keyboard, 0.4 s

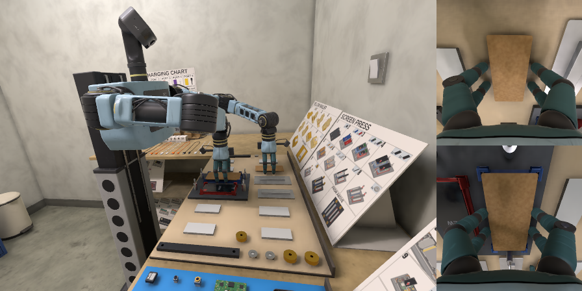R -12 374 782, 0 100 0, 19 0 98, 66, tips 19 -40 131, 19 42 131, -19 42 131, -19 -41 131. L 202 388 855, 0 100 0, -19 0 -98, 67, tips 19 42 131, 19 -42 131, -19 -42 131, -19 42 131. Base. Camera 410, -3 29 96, 100 9 0

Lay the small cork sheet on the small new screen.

R> r10 z2 thumb 0 -5 0 index 0 8 0 middle 0 7 0 ring 0 -7 0 L> d1 f1 x11 thumb 0 -5 0 index 0 5 0 middle 0 5 0 ring 0 -6 0
